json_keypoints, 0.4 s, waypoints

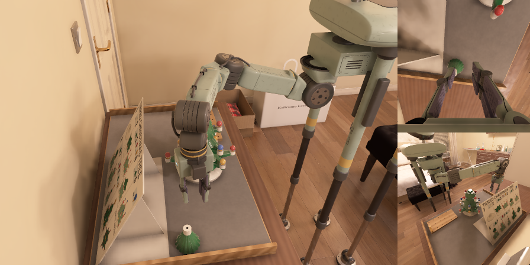R 719 360 157, -1 0 -100, -99 -15 1, 36. Base. Camera 798 901 756, -13 -80 -59, -99 16 0
{"arm": {"points": [720.3, 360.9, 276.8, 747.0, 364.4, 156.5, 691.2, 356.1, 157.1]}, "base": [0.0, 0.0, 0.000]}

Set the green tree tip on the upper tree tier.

{"arm": {"points": [737.8, 461.7, 218.4, 766.3, 465.0, 98.5, 710.2, 458.2, 98.2]}, "base": [-0.2, -0.2, 0.000]}
